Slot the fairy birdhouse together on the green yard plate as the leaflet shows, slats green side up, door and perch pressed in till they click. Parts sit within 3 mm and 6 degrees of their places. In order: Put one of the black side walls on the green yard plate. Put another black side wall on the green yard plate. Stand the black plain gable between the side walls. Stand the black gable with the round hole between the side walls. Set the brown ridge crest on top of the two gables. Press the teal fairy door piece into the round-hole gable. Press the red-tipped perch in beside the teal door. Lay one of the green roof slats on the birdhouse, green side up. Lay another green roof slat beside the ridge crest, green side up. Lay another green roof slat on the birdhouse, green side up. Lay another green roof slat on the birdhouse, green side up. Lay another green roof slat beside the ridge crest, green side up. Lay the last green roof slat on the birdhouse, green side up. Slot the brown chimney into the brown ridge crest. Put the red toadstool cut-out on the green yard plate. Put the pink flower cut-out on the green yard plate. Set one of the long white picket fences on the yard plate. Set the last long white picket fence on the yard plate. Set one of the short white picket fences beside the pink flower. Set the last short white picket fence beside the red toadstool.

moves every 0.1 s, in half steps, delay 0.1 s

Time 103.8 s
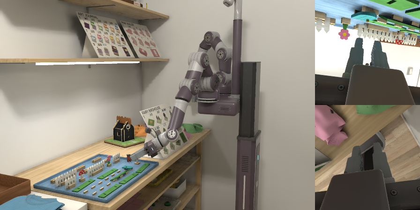C509 R571584837500600500581500559021e596469807 L466628634411545498501499400017e541543663

L488514501504498506500e483518487
L494508504502500504500
hold
hold
hold
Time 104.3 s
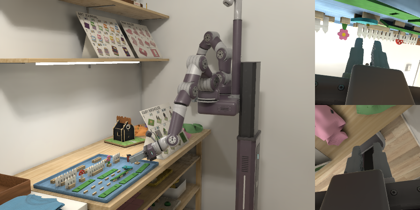C509 R570584837500600500581500559021e595469807 L464631634409542499502500400017e540546661

L492504503500502500500
L483510507500504498500
L484512505500504498500
L490508501500502500500
L490510501
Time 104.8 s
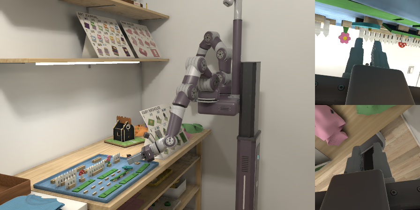C509 R570584837500600500581500559021e596469807 L461633635410543501499500400017e538548661

L486514501
L486516501
L490512501
L494506502
L498504502
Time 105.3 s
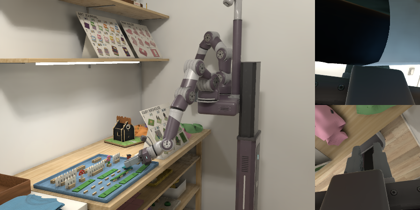C509 R570584837500600500581500559021e596469807 L458637635409542501499500400017e536553660

L500500500
hold
L500500500500500500483
hold
L502500502
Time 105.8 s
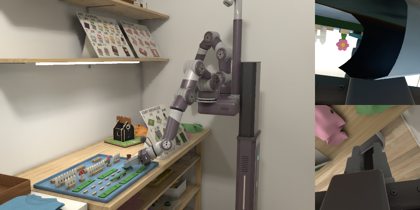C509 R570584837500600500581500559021e595469807 L458637635409542501499500400005e535553660

hold
hold
hold
R478504492500492502479 L502496502
R455510481500484502500 L502492502
R434514473502474504500 L500482500
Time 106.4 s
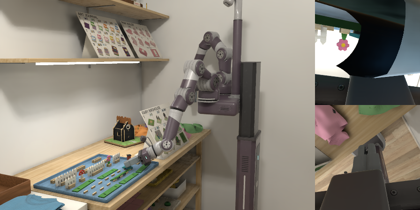C509 R567585836500600500579500562000e595470807 L458637635409542501499500400004e535553660

R424514468502468506500 L500474502
R422514468502464506500 L502458504
R424514468502462506500 L499444508498502500500
R428514471501460508500 L495442520488510495500
R432514473501460508500e476510496 L492448531476518492500e493440516
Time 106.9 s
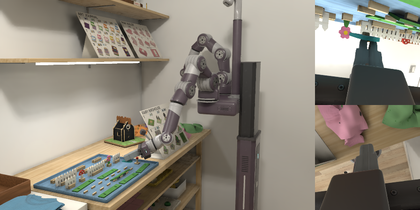C509 R546589827496600502554501584000e582474806 L457626637410544501497497400004e536542663

R436512473503462508500e482512495 L489456537471522490500e485438511
R436512473504462506500e465518489 L489460537469524490500e485442513
R438512475504462506500e476510496 L489464537471526490500e489450515
R440512476504462506500e467520492 L491466535471526490500e489452513
R442512476506460506500e484512493 L491468535471526490500e489456515
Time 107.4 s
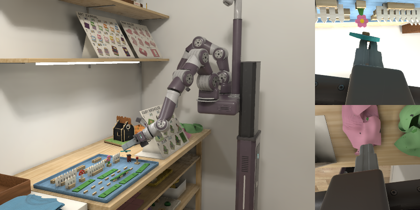C509 R529593820490599503523500597000e573479803 L454617646415553506476472407004e533528667

R444510476506460506500 L491468535471528492500
R443510478506462506500 L494472534473528492500
R441510478506462506500 L494472532473528492500
R443510478506462506500 L494474530473528492500
R444510476508462507500 L494474532474530492500
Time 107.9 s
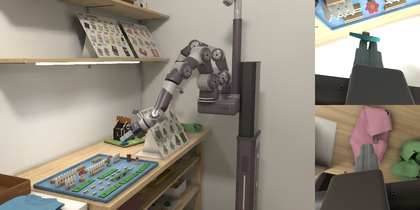C509 R515595814485599504492495600000e567484800 L452610653421560511455454424004e532520670

R446510476508462507500 L494474532474530494500
R446508476508462507500 L494476530474530494500
R443508478508462505500 L494476530476532494500
R443508478510462505500 L496478530478532494500
R444510476510462505500 L496478530478532496500
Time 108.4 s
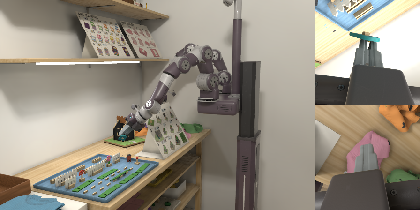C509 R500598808481598505460487591000e559490797 L450605661428568517434442451004e531513674

R444510476510462507500 L496480532478532496500
R442510476510462507500 L496480532478534496500
R440510476510462505500 L498482532478534496500
R438510475510462505500 L498482532480534497500
R436512475512462505500 L498484532480534499500
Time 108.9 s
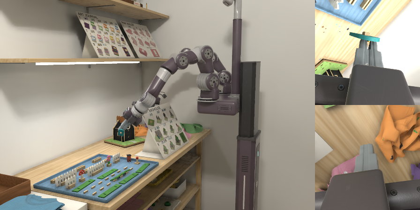C509 R484601801475597506432478570000e551497793 L449600669436574522423438485004e529508677

R436512473512464505500 L498486532482534499500
R432512471512464505500 L498484532482536499500
R426512469512464505500 L500486534482536499500
R422514468512464505500 L500486534484536499500
R420518466512466505500 L498486534484536501500
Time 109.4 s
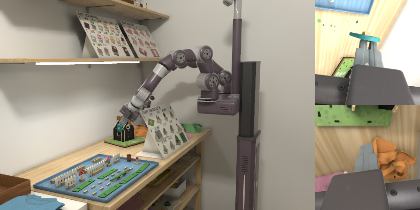C509 R466605794471595508415470543000e542510789 L447597677445579528423439520004e527504680

R424522468512470505500 L498488534486538501500
R448530476508480505500 L500488534486538501500
R473534488504490504500 L500488534486538503500
R490522495 L501488536488536503500
R498508500500498502500 L501490536490536503500
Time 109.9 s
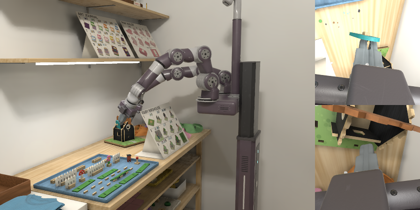C509 R452613788468594509409466524000e535529784 L446595686455582535437443553004e524502683

L499490536490538503500
L499492536490538505500
L499492536492538505500
L501492538492538505500
L499492536492538505500
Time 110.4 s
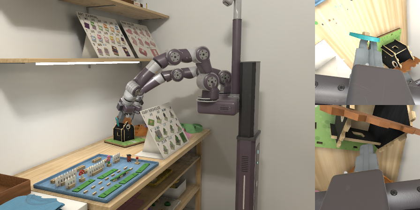C509 R451613787467594508409466523000e535531784 L446593696466584541464447577004e521503686

L501494538493538508500
L501494538495540508500
L501496540495540508500
L499494540495538508500
L501496542497538508500
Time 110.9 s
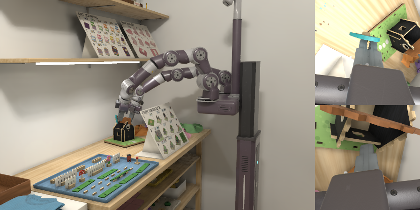C509 R451613787467594508409466523000e535531784 L445592705475585547493450587004e518504688

L501496544497538510500
L503498544499538510500
L503498546499538510500
L501498548499538510500
L500500550501538512500
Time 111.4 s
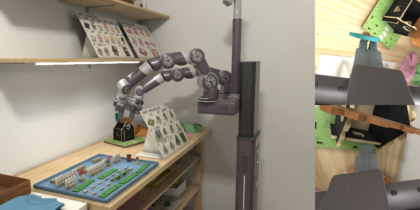C509 R452613787467594508409466523000e535531784 L445592716485584552527453584004e514507692

L502502552503538512500
L504504556503538512500
L503508564503536512500
L502518578503526508500
L503530592502514506500
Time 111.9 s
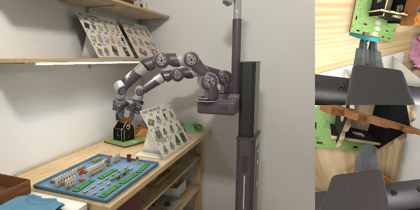C509 R451613787467594508409466523000e535531784 L445594731496582557558456568004e506507698

L509548593
L516568583
L522586560
L527600540
L534606531502498500500
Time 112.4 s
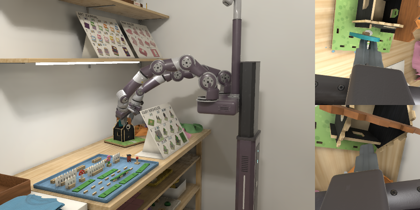C509 R452613788467594508409466523000e535531784 L449615752497582558562456565004e502521710

L536600533
L539582545
L540560555
L534538555
L527520546
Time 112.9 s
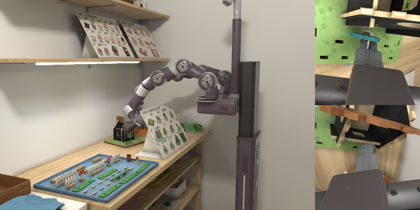C509 R451613788467594508409466523000e535531784 L457633763497581558561456565004e503532716

L516506527
hold
hold
L502498500
hold
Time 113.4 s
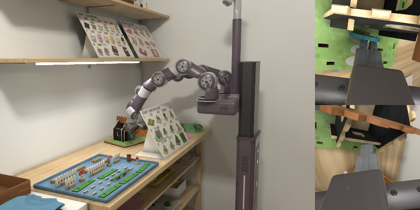C509 R451613787467594508409466523000e535531784 L460635767497581558561456565004e505534720

L506504504
L508508507
L503506508
L497500508498500500500
L496498506
L496498506500500500500
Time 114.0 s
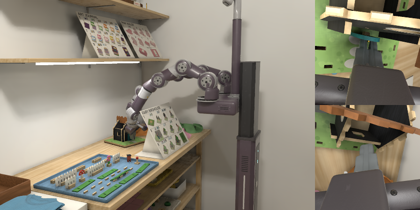C509 R451613787467594508409466523000e535531784 L460637769497582558561456566004e505536721

L498498504
L498496504
L498496504
hold
L500498502
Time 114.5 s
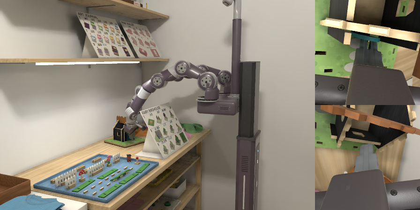C509 R451613787467594508409466523000e535531784 L458637770497582558561456566004e504537722

L502498502
hold
hold
L504498500500500500510
L502498500500500500509
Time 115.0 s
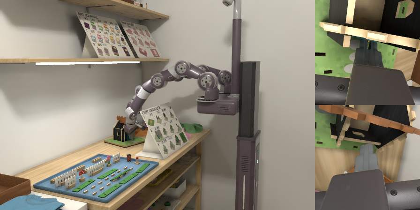C509 R451613787467594508409466523000e535531784 L458637770497582558561456566004e504537722

hold
hold
hold
R500504498
R494512496500500502500
R490516493 L506498496
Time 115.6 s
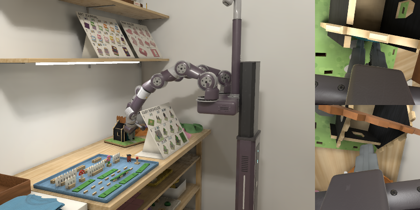C509 R451614787467594508409466523000e534533784 L458637770497582558561456566013e504537722

R490514493500498502500 L511498491
R496516496 L505492486
R500514498500500502500 L495486488500500500487
R504512500 L494488494
R506510500 L498494498
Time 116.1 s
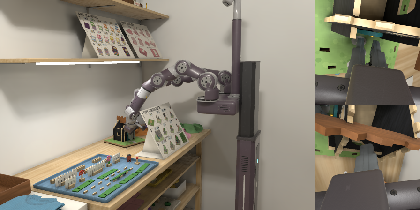C509 R449618786466594508409465523000e534539783 L458635768497581558561456566013e504536720

R508510501 L498496504
R510516501 L493498510
R512518501 L491498511
R512522501 L491498509
L491496507
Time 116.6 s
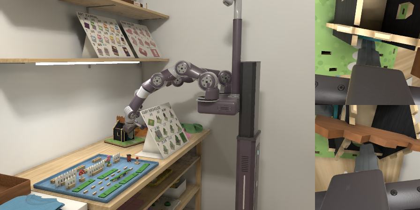C509 R449619786464593508410463523000e534539783 L456635769497582558561456566000e503536721

L487494509
L485494511
L483492513
R512522499
hold
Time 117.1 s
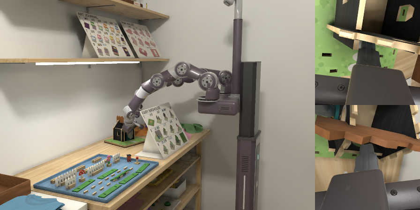C509 R449619786464593509410463523000e534540783 L456635769499582557560455566000e502538721

hold
L491496509500498502500
L498496504500500500500
L502498500
L506498496
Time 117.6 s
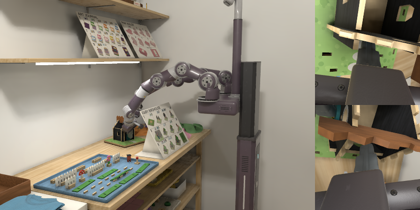C509 R449619786464593508410463523000e534539783 L456635769499582557560455566000e502537721

L508498495
hold
L502500500
hold
hold
